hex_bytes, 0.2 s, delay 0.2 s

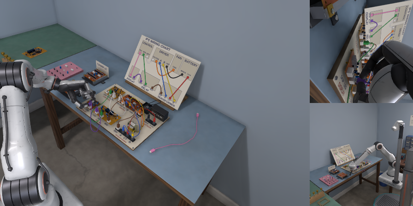R -264 854 896, 66 60 -45, 64 -13 76, 0, tips 24 52 154, 26 80 156, 9 64 89, -15 61 80, -31 59 72. Base. Camera 1719, 7 66 74, 99 -11 0

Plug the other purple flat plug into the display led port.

800800800800800800FFF800800800800800800800800800800800800800800800800800800
